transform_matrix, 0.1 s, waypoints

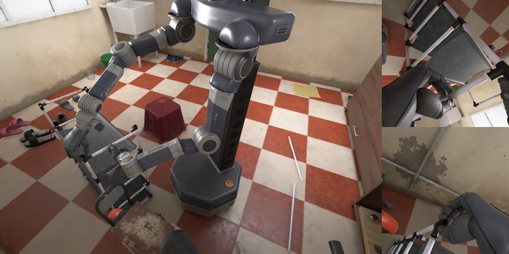R 659 27 749, 0 -2 -100, 93 38 -1, 6, tips 15 36 124, 24 59 125, 4 56 125, -10 43 56, -22 42 51. L 543 -6 722, 26 -95 18, 4 20 98, 7, tips 16 -34 124, 25 -55 125, 6 -57 125, -10 -43 56, -22 -42 51. Base. Camera 467 693 1392, -32 -67 -67, -90 43 1
right matrix: -0.376 0.926 0.002 0.659 0.926 0.376 -0.021 0.027 -0.020 -0.007 -1.000 0.749; gripper: 0.006; thumb: 0.015 0.036 0.124; index: 0.024 0.059 0.125; middle: 0.004 0.056 0.125; ring: -0.010 0.043 0.056; little: -0.022 0.042 0.051
left matrix: 0.965 0.036 0.261 0.543 0.249 0.196 -0.948 -0.006 -0.085 0.980 0.181 0.722; gripper: 0.007; thumb: 0.016 -0.034 0.124; index: 0.025 -0.055 0.125; middle: 0.006 -0.057 0.125; ring: -0.010 -0.043 0.056; little: -0.022 -0.042 0.051
base: 0.000 0.000 0.000

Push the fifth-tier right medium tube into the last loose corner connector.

right matrix: -0.369 0.930 0.002 0.659 0.929 0.369 -0.021 0.027 -0.020 -0.006 -1.000 0.748; gripper: 0.000; thumb: 0.018 0.058 0.116; index: 0.022 0.045 0.120; middle: 0.006 0.047 0.120; ring: -0.010 0.042 0.056; little: -0.021 0.041 0.051
left matrix: 0.964 0.016 0.266 0.545 0.258 0.192 -0.947 -0.005 -0.067 0.981 0.181 0.723; gripper: 0.000; thumb: 0.020 -0.053 0.117; index: 0.022 -0.044 0.120; middle: 0.005 -0.050 0.122; little: -0.021 -0.041 0.051
